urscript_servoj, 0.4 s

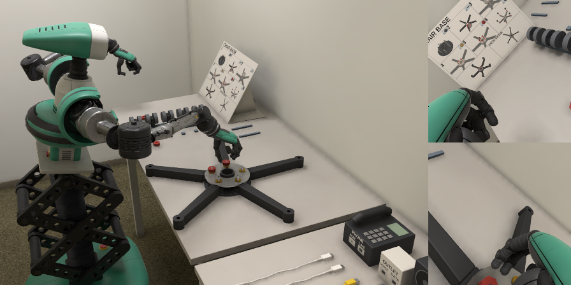R joints 130 75 -123 118 64 -55 52, 538 -291 79, 0 0 -100, 100 1 0, 35, tips 15 22 125, 24 72 125, 7 72 125, -10 40 66, -21 39 59. L joints 111 123 -80 124 104 -70 -14, 356 462 182, 1 1 -100, -97 26 -1, 21, tips 17 -22 107, 17 -72 108, 7 -44 75, -9 -40 66, -22 -39 60. Torso joints 166. Base. Camera -54 -1736 954, 31 83 -46, 93 -37 -3
servoj([2.2658, 1.3108, -2.1449, 2.0660, 1.1116, -0.9556, 0.9115]) # right
rq_move(161) # right
set_thumb([0.015, 0.022, 0.125]) # right
set_index([0.024, 0.072, 0.125]) # right
set_middle([0.007, 0.072, 0.125]) # right
set_ring([-0.010, 0.040, 0.066]) # right
set_little([-0.021, 0.039, 0.059]) # right
servoj([1.9426, 2.1433, -1.3983, 2.1666, 1.8113, -1.2135, -0.2374]) # left
rq_move(199) # left
set_thumb([0.017, -0.022, 0.107]) # left
set_index([0.017, -0.072, 0.108]) # left
set_middle([0.007, -0.044, 0.075]) # left
set_ring([-0.009, -0.040, 0.066]) # left
set_little([-0.022, -0.039, 0.060]) # left
set_torso([0.166])
set_base([0.000, 0.000, 0.0000])

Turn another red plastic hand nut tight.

servoj([2.1872, 1.3340, -2.0694, 1.8557, 1.7800, -0.8012, -0.2593]) # right
set_ring([-0.010, 0.040, 0.065]) # right
servoj([1.9422, 2.1427, -1.3979, 2.1668, 1.8102, -1.2134, -0.2367]) # left
set_thumb([0.016, -0.022, 0.107]) # left
set_index([0.017, -0.071, 0.108]) # left
set_middle([0.006, -0.044, 0.075]) # left
set_ring([-0.010, -0.040, 0.065]) # left
set_little([-0.021, -0.039, 0.059]) # left
set_base([0.000, 0.000, 0.0001])
